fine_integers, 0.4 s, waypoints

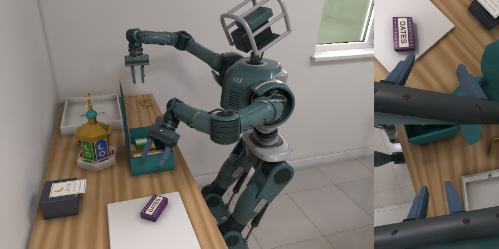R 496 -257 271, -1 19 -98, 100 7 0, 30. L 492 220 131, 51 40 -76, 62 -78 1, 75. Base. Camera 571 1170 754, -19 -87 -45, -98 21 0
49636,-25698,27063,-20436,-21904,-1947,2962,49180,21992,13067,-25978,-9116,-9649,7512,0,0,0

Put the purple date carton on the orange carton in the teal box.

49638,-25692,27097,-20435,-21903,-1946,2962,50386,34046,10449,-24024,-11967,-8882,7512,2,-4,0
